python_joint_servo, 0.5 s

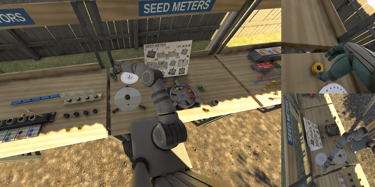R joints -3 67 37 61 -36 25 -3, 624 284 46, 2 2 -100, 76 65 3, 44, tips 13 11 105, 20 68 105, 5 67 106. Torso joints 594. Base. Head -10 58. Camera 8 147 701, 52 -9 -85, -17 -98 0
arm.servo_j([-0.054, 1.161, 0.650, 1.062, -0.635, 0.433, -0.045])
arm.gripper.move(0.044)
arm.move_thumb(0.013, 0.011, 0.105)
arm.move_index(0.020, 0.068, 0.105)
arm.move_middle(0.005, 0.067, 0.106)
torso.move(0.594)
base.move(0.000, 0.000, 0.000)
head.move(-0.174, 1.014)

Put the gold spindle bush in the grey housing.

arm.servo_j([-0.069, 1.220, 0.619, 1.045, -0.647, 0.377, -0.046])
arm.gripper.move(0.039)
arm.move_thumb(0.013, 0.015, 0.105)
arm.move_index(0.019, 0.066, 0.105)
arm.move_middle(0.005, 0.065, 0.106)
